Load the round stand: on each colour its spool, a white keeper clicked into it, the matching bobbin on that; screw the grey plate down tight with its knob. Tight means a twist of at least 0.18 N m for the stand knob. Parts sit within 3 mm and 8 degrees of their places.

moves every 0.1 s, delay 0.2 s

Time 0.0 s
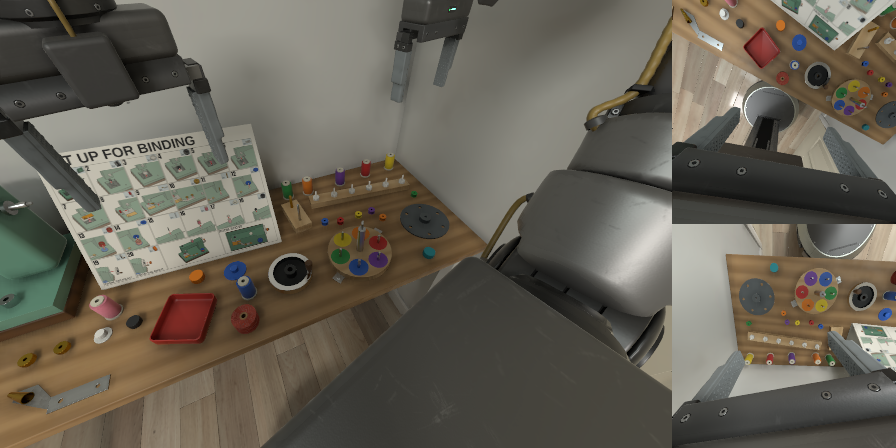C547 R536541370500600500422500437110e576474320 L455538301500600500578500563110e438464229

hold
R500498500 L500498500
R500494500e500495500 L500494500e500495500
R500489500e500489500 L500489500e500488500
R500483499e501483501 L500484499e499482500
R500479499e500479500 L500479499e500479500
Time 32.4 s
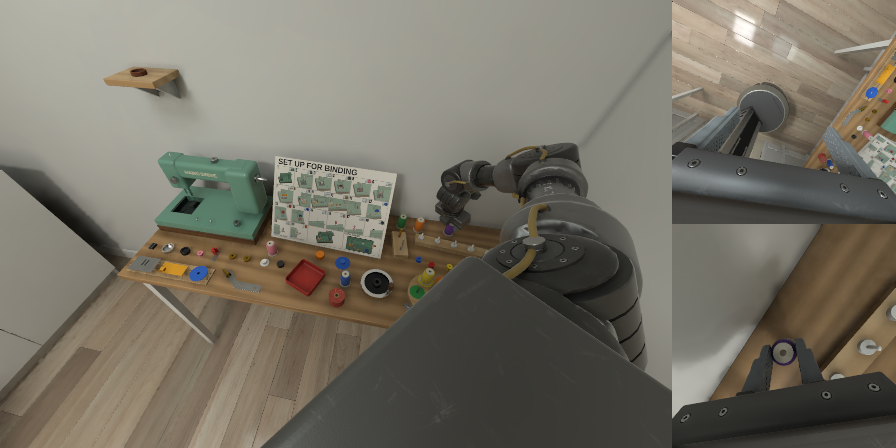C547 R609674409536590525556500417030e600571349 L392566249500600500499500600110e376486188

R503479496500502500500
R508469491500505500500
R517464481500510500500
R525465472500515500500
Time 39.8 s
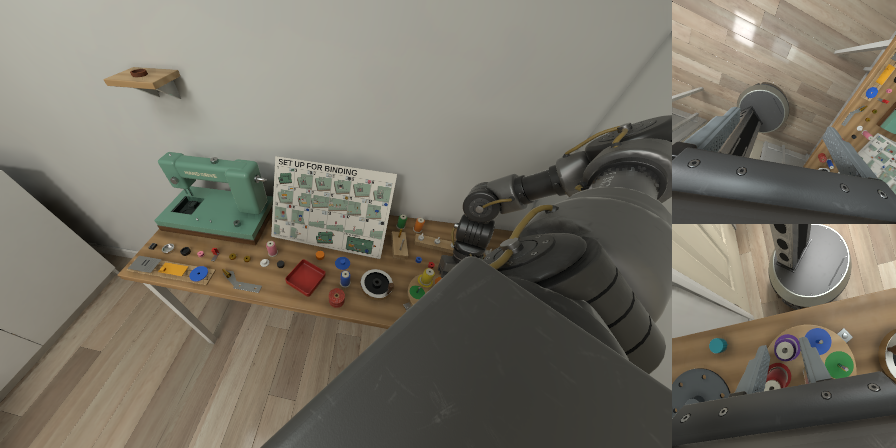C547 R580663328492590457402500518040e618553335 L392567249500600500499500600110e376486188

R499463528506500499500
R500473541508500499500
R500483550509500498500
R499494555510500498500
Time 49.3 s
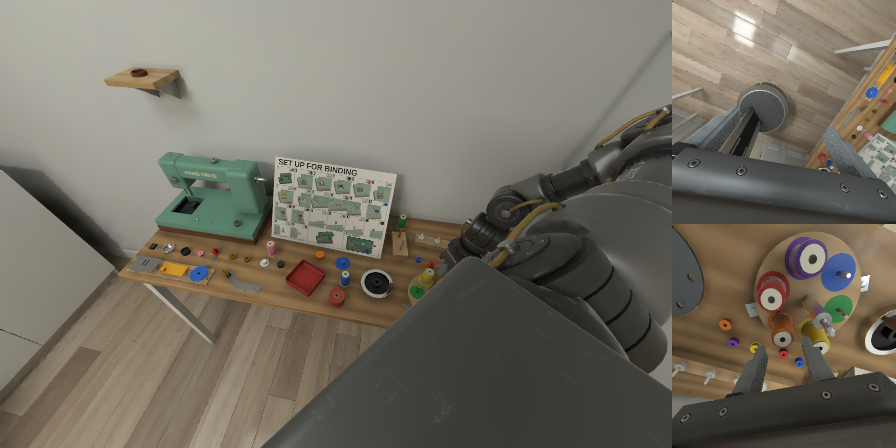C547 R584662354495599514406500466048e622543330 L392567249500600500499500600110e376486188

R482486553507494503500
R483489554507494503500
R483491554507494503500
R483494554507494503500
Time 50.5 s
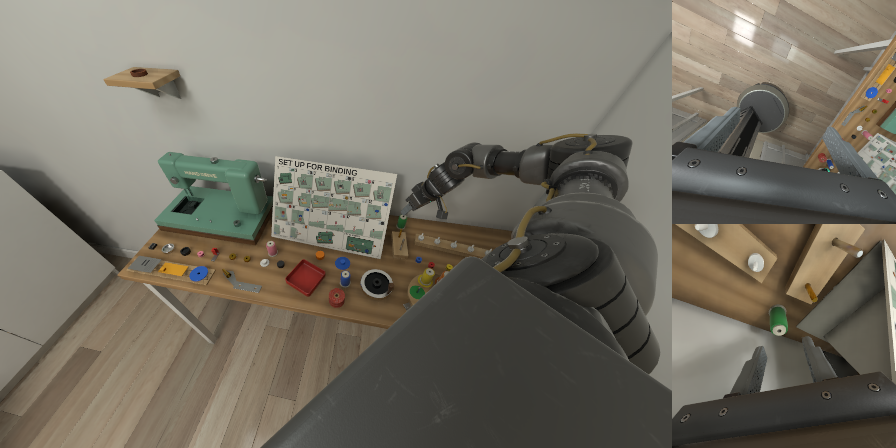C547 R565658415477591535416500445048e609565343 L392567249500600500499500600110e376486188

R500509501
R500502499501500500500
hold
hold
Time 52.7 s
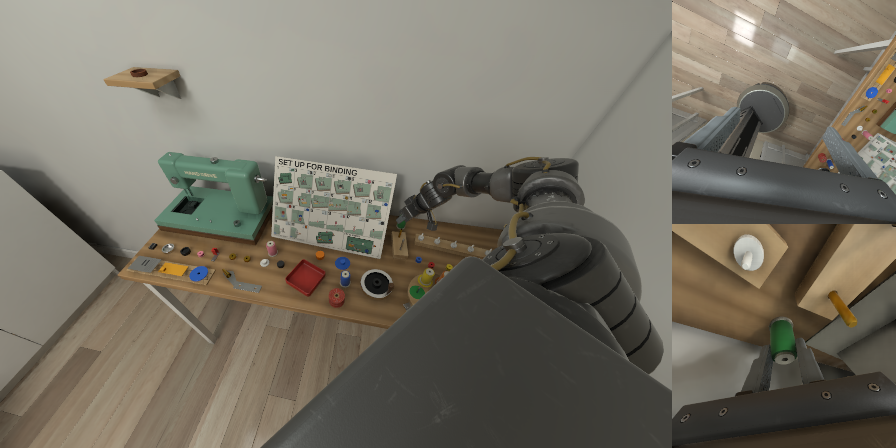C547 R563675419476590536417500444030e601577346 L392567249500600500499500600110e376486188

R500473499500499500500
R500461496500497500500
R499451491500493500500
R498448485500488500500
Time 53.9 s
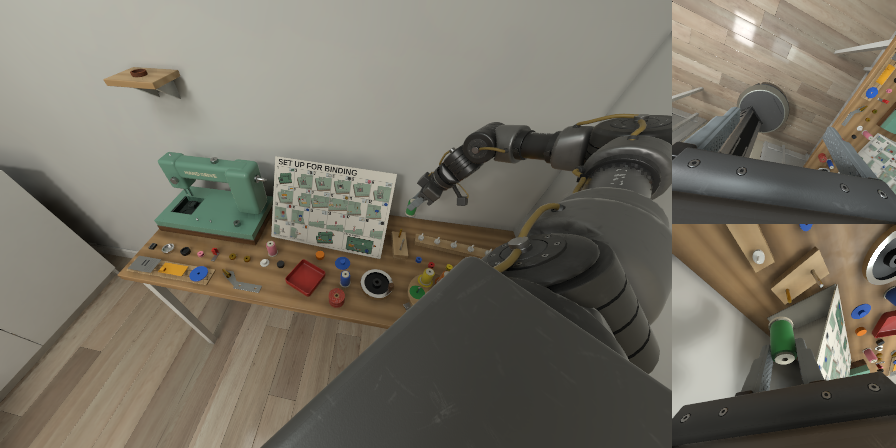C547 R562640402462590522452501412030e616552337 L392567249500600500499500600110e376486188

R499499474500480500500
R499501474500480501500e504499496
R499502474500480500500
R499502475500480500500
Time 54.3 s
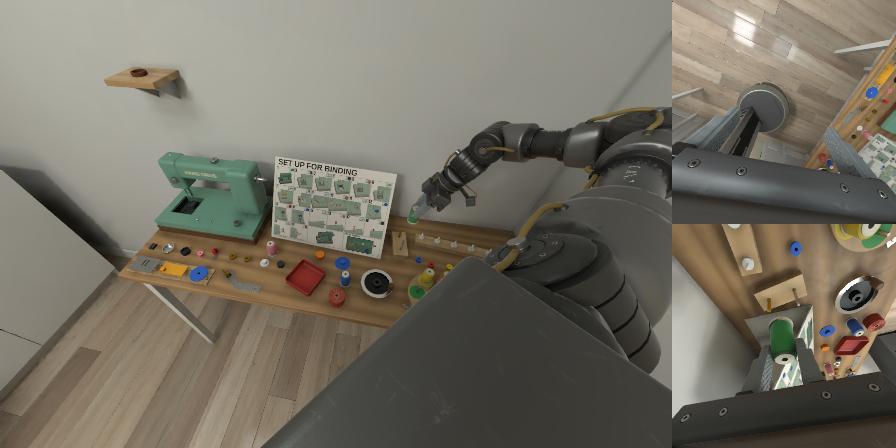C547 R561639391457590510479501402030e618549335 L392567249500600500499500600110e376486188

R500504473499480500500
R500504474499480500500
R500503474500479500500
R500503475500480500500
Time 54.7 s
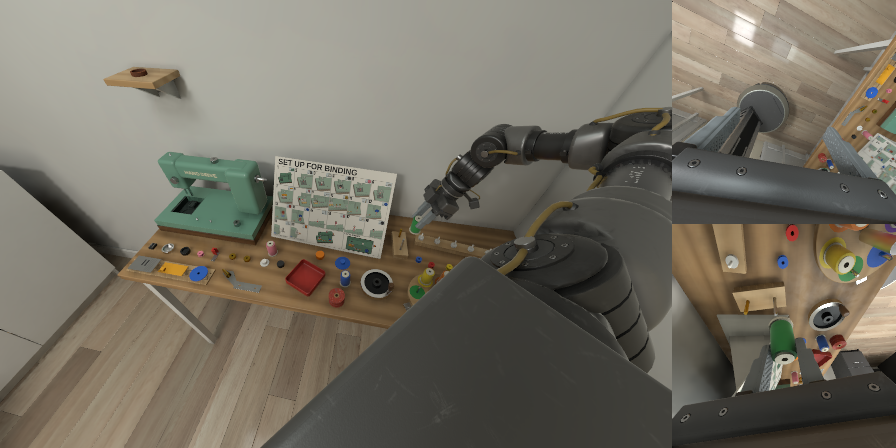C547 R561640380456590497507500400030e619548334 L392566249500600500499500600110e376486188

R500504474500480500500
R500504474500480500500
R500505474500480500500
R500506474499480500500
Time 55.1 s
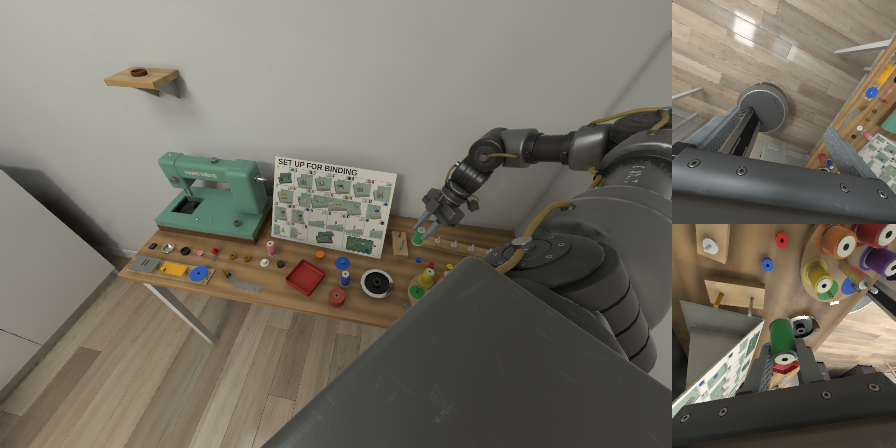C547 R561642370459590485535500406030e619548334 L392566249500600500499500600110e376486188

R500507474499480500500
R501507475500480500500
R502509475500480500500
R501511474500480500500
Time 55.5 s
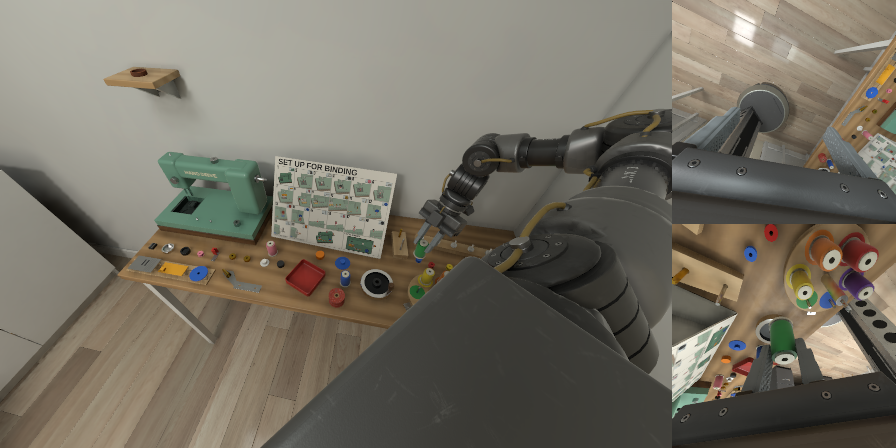C547 R561644359465590474560500420030e618549335 L392566249500600500499500600110e376486188

R501513474500480500500
R501517476500480500500
R502523477500481500500
R501526482500486499500
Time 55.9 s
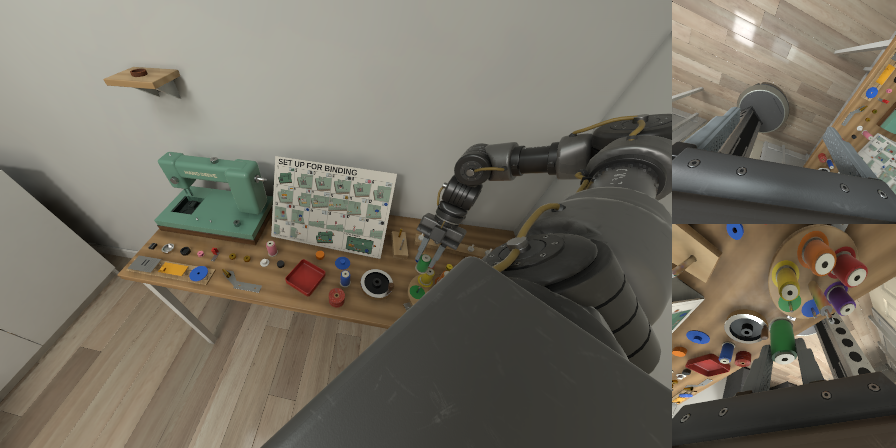C547 R562649349473590465580500440030e617552336 L392566249500600500499500600110e376486188

R501525488500491499500
R501519494
R500509498500498500500
R500502500
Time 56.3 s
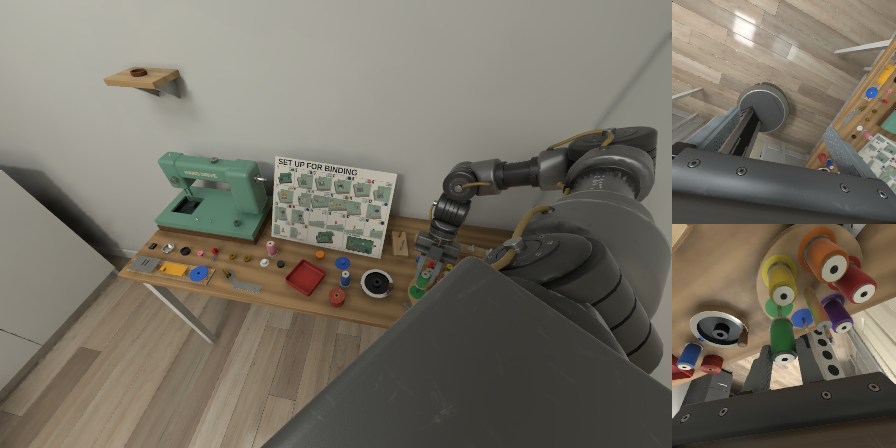C547 R562659343481590460590500456030e614558339 L392566249500600500499500600110e376486188

hold
hold
R500501501
R500503501
R500504501
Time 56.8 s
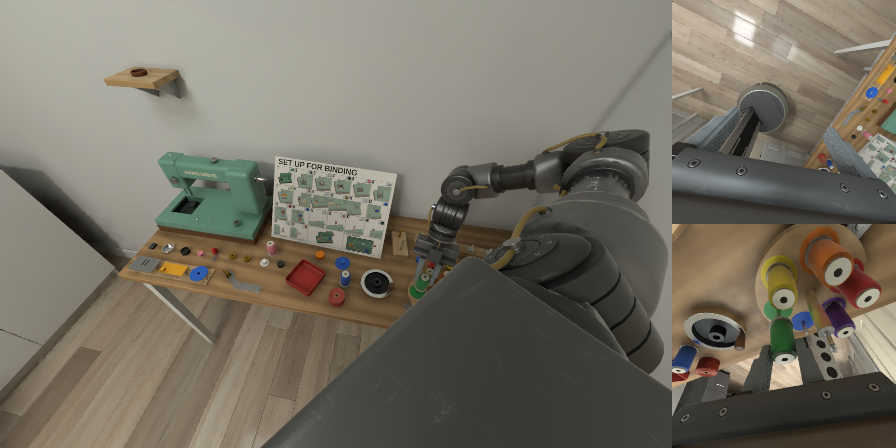C547 R562661342481590460590500457030e613560340 L392566249500600500499500600110e376486188

R500505500
R500506500
R500506500
R500505500
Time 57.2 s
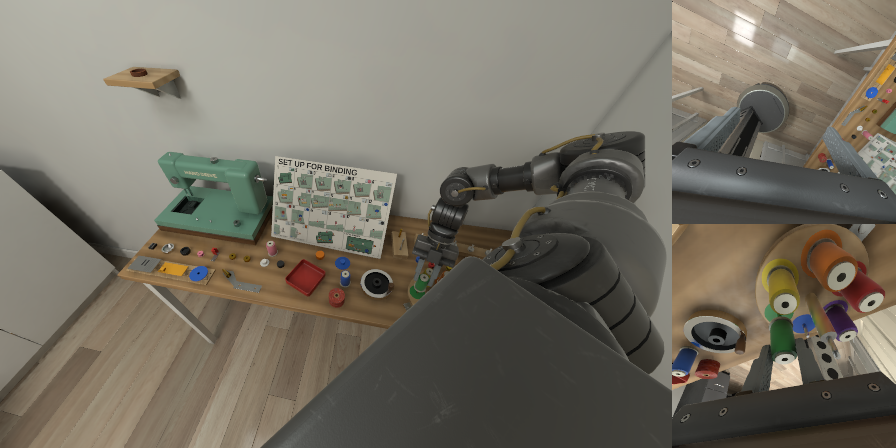C547 R562663343481590460590500457030e613561340 L392566249500600500499500600110e376486188

R500505500
R500506500
R500506500
R500506500
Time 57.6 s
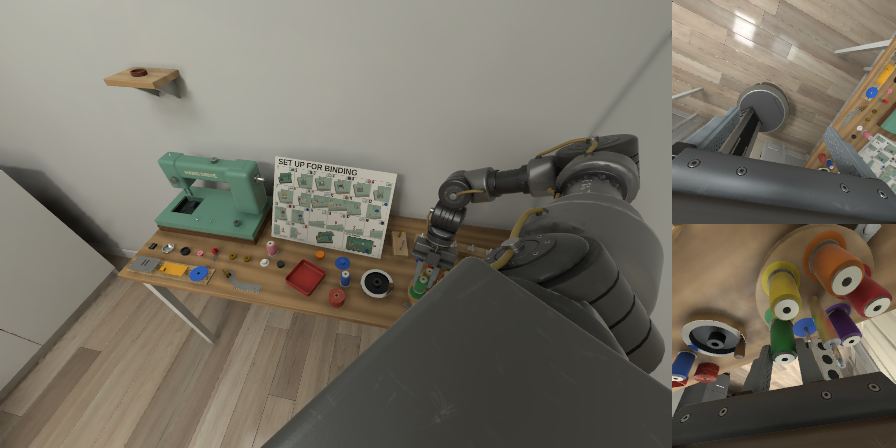C547 R562665343481590460590500457030e612562341 L392566249500600500499500600110e376486188

R500505500
R500505500
R500505500
R500506500
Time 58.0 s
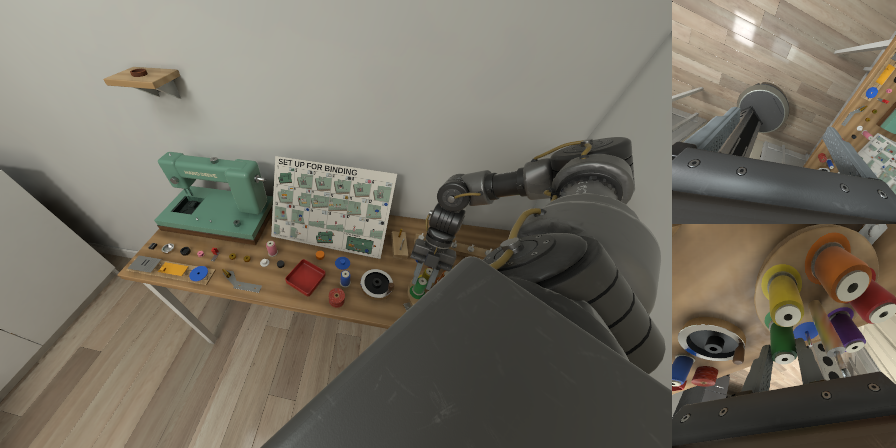C547 R562667343481590460590500457030e611564341 L392566249500600500499500600110e376486188

R500506500
R500504500
R500502500
hold
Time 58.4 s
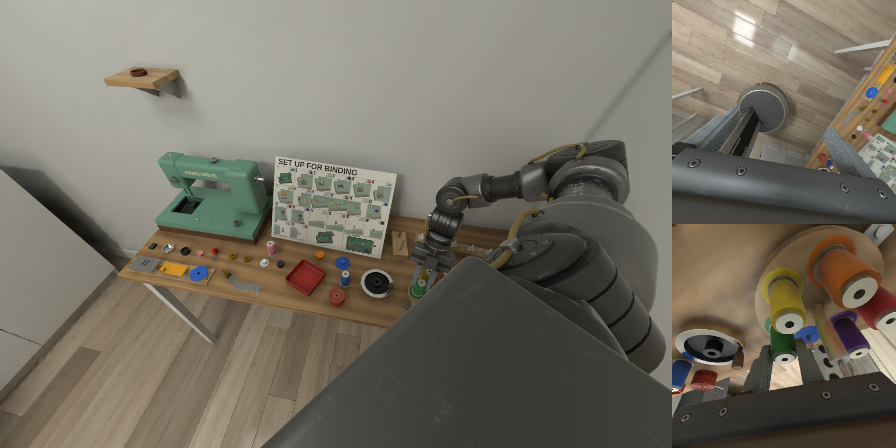C547 R562670343481590460590500457030e611565341 L392566249500600500499500600110e376486188

hold
R500500500500500500510
hold
hold
hold
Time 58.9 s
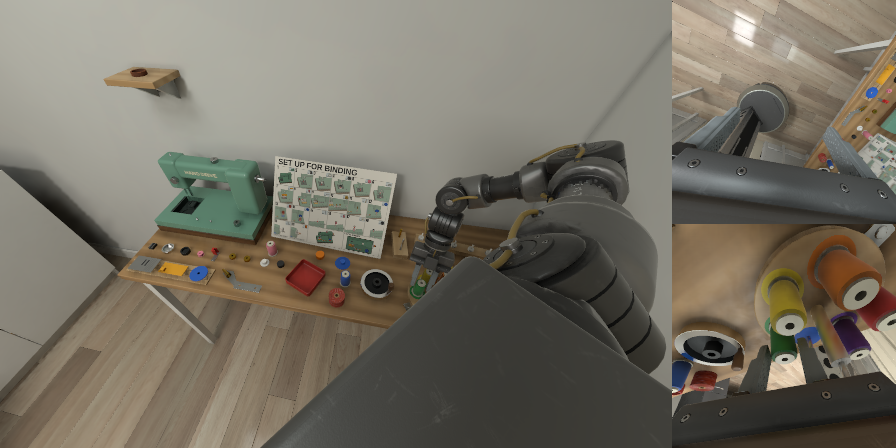C547 R562670343481590460590500457040e611566341 L392566249500600500499500600110e376486188

R500498499
R500493499
R500488500
R500483500
R496478501500500500508
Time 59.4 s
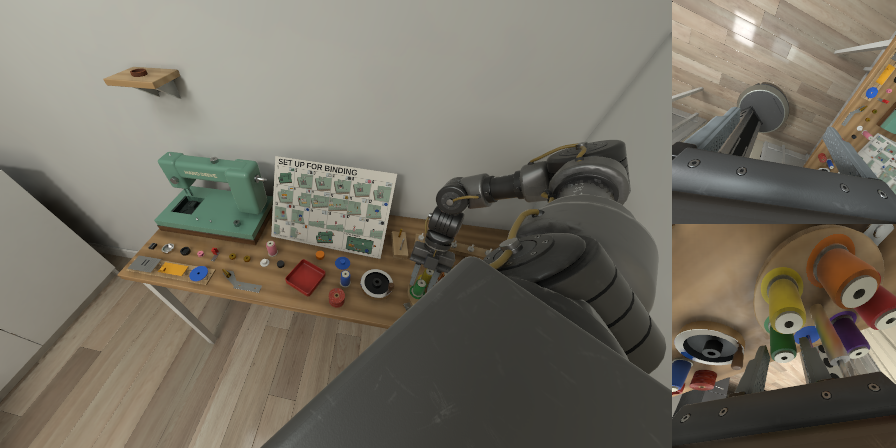C547 R562669343481590460590500457040e611565341 L392566249500600500499500600110e376486188

R489474503501500500500
R476475506503500499500
R461479509505500498500
R450484512506500497500
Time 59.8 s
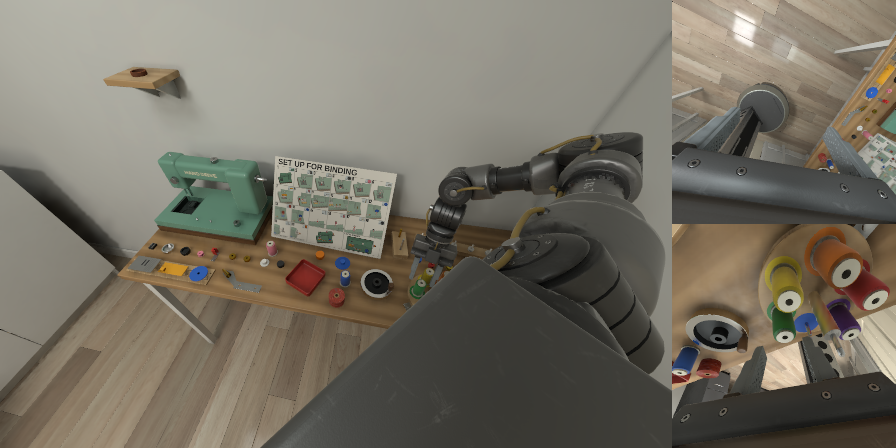C547 R560661343481590461590500456048e612561340 L392566249500600500499500600110e376486188

R446490514506500497500
R444494514506500497500e459526526
R444497514506500497500e454517528
R443499514507500497500e449508529
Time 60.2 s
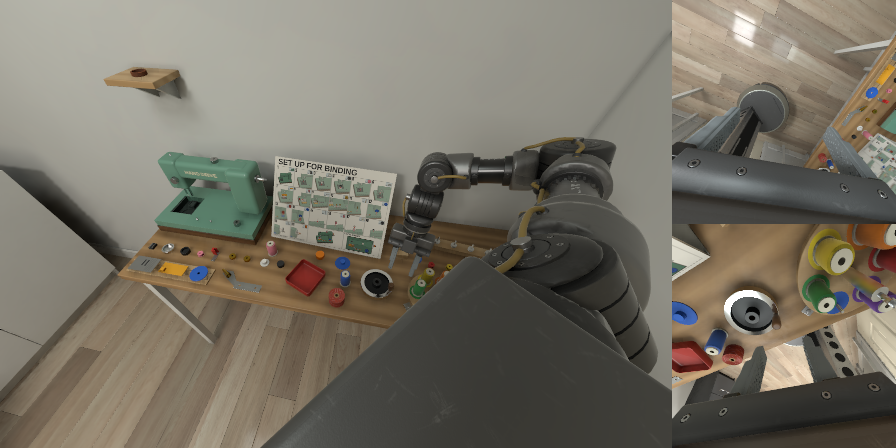C547 R542654348484594468590500456048e605567346 L392566249500600500499500600110e376486188

R444500514507500497500e445501528
R444501514507500496500e442496526
R444502514507500496500e440491523
R443503514507500497500e437486520
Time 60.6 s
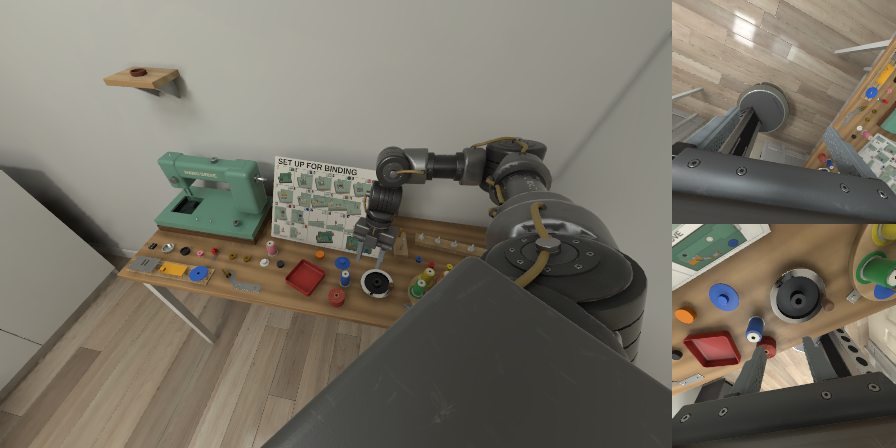C547 R519653354488597477590500456048e584572358 L392566249500600500499500600110e376486188

R444503514507500497500e434482516
R445503514507500497500e435486510
R445503514507500497500e434492504
R446504513507500497500e435493499
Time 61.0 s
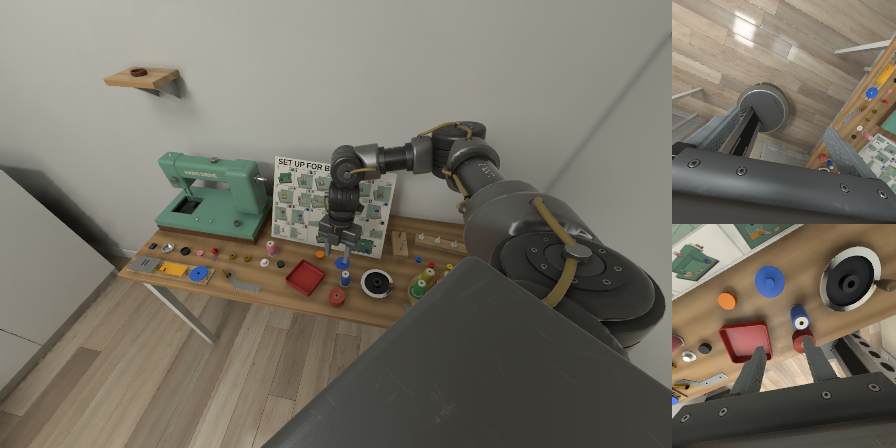C547 R496654359493599486590500456048e558567366 L392566249500600500499500600110e376486188

R447504513507500497500e436493495
R455503511506500498500e448496492
R466502508505500498500e462498491
R480501505
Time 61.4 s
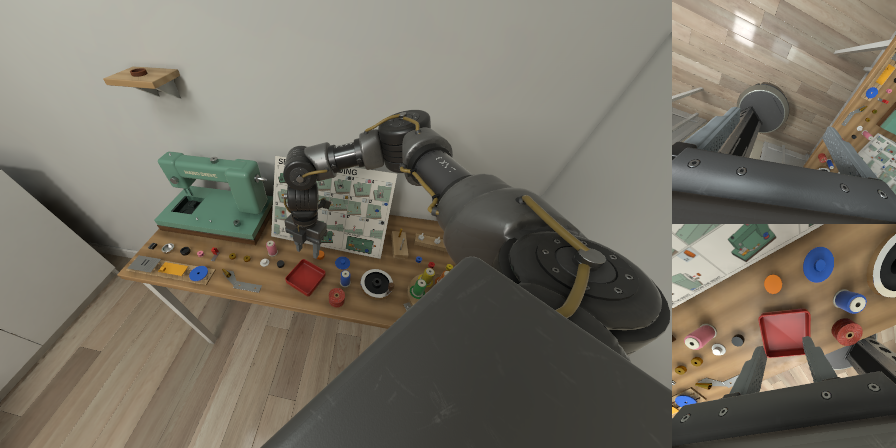C547 R474655365498600495590500456048e531563366 L392566249500600500499500600110e376486188

R492501502
hold
hold
hold
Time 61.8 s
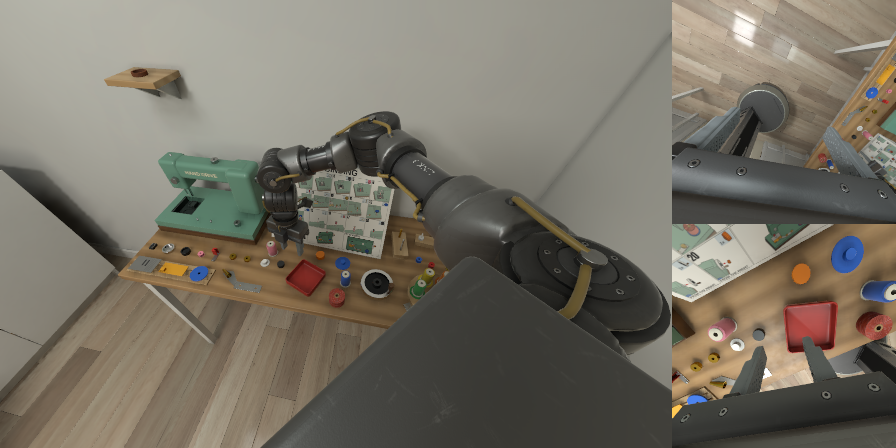C547 R465657368500600500590500456048e520563364 L392567249500600500499500600110e376486188

B499500499
B491500490
B476501475
R504499499 B461501460
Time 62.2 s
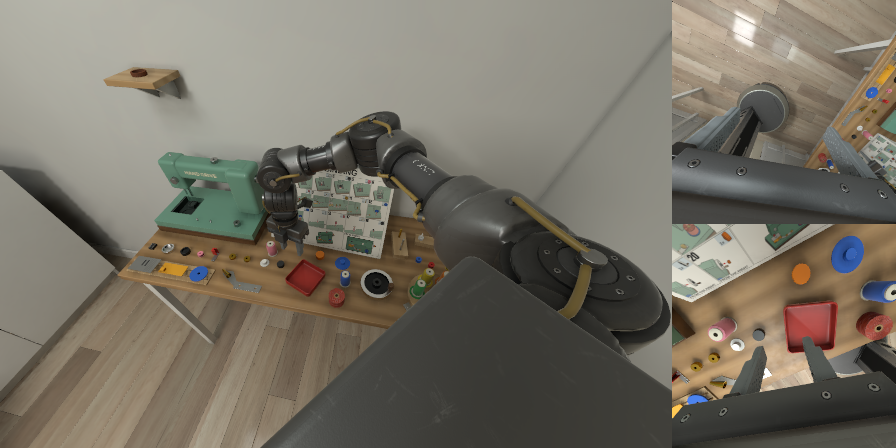C547 R465657368500600500590500456048e520563364 L392567249500600500499500600110e376486188

L508496497 B454502454
R506496497501500501500 B456502455
L502499498 B465501464
B481500483
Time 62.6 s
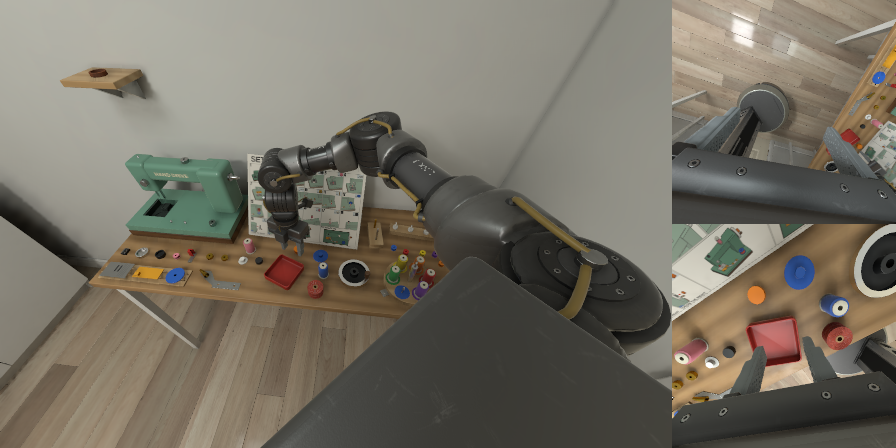C547 R465657367500600499590500456048e520563363 L392567249500600500499500600110e376486188

R492503502 L491504503
hold
hold
L503499499
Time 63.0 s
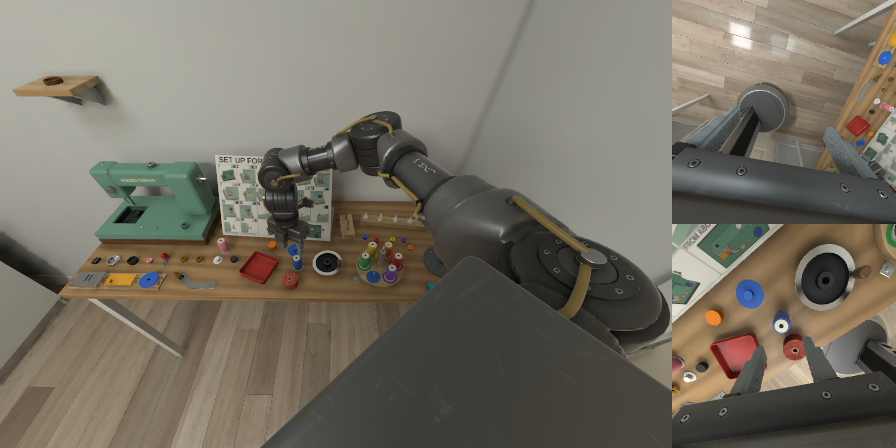C547 R464656368499600500590501456048e519564365 L392566249500600500499500600110e375486189

hold
L502499498
hold
hold
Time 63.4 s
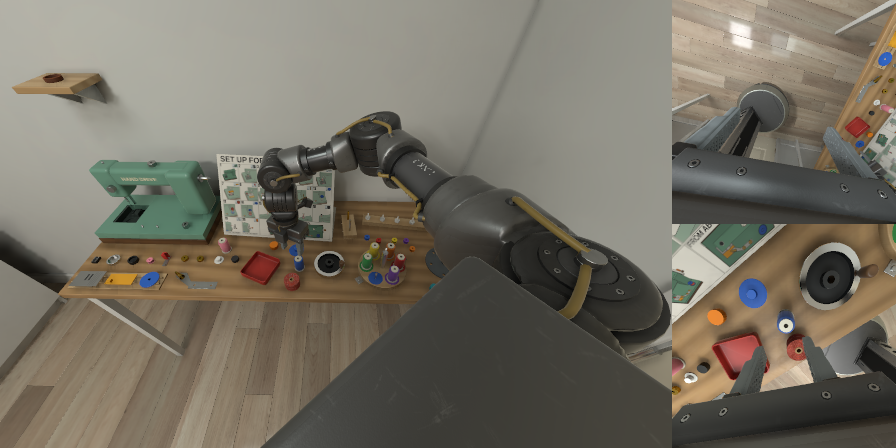C547 R464656368500600500590500456048e519563364 L392566249500600500499500600110e375486188

hold
hold
R505508501500503500500
R507517503500506500500
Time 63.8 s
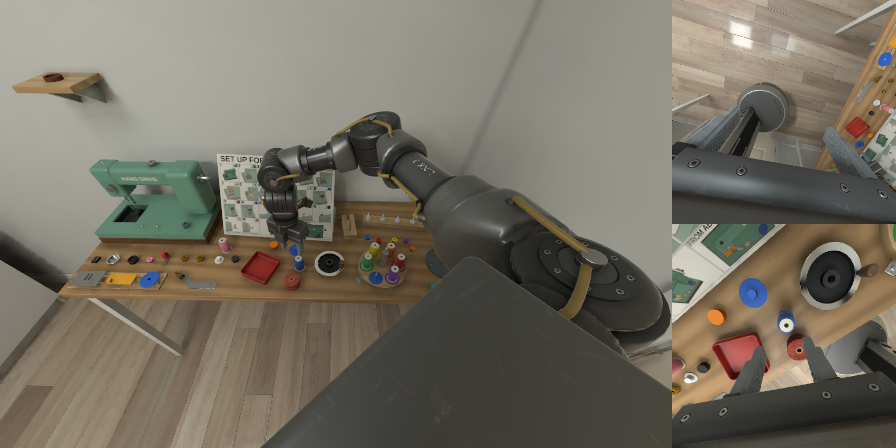C547 R465657367500600500590500456048e521563364 L392567249500600500499500600110e377486188

R507523504500507500500
R505522504500505500500
R504514502500503500500
R502505501
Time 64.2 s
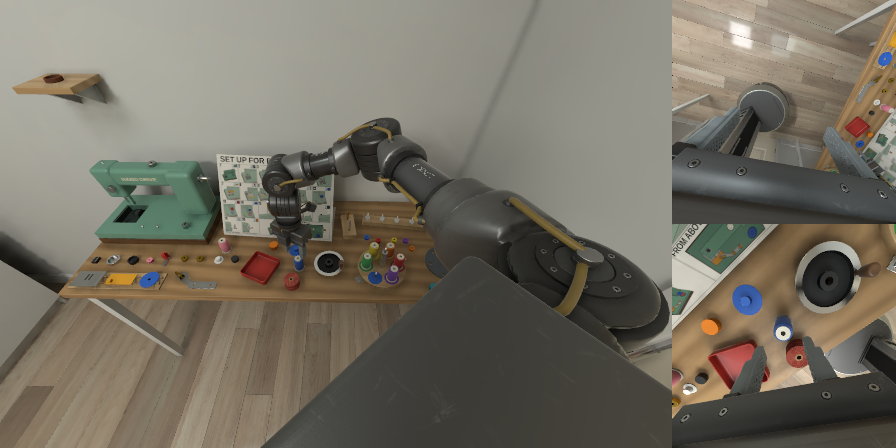C547 R467662369500600500587500451048e521567364 L392567249500600500499500600110e376486188

R500500500
hold
hold
R499505501
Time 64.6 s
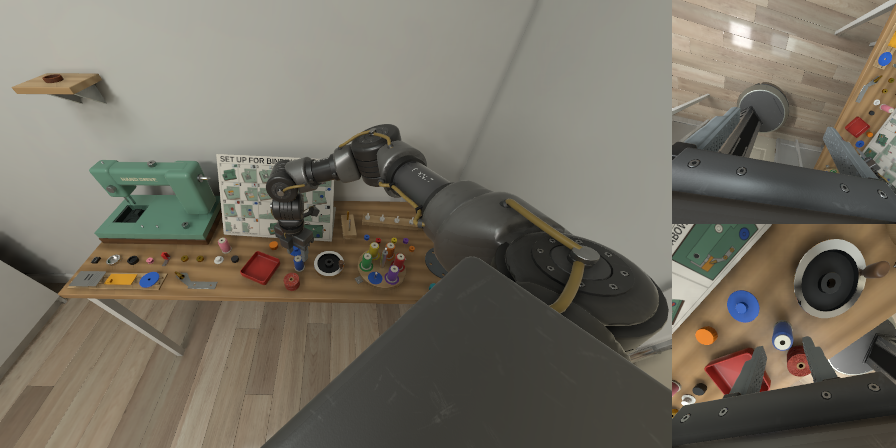C547 R468666369500600500586500448048e521570363 L392567249500600500499500600110e376486188

R500511501
R500518500
R500520500
R500518500
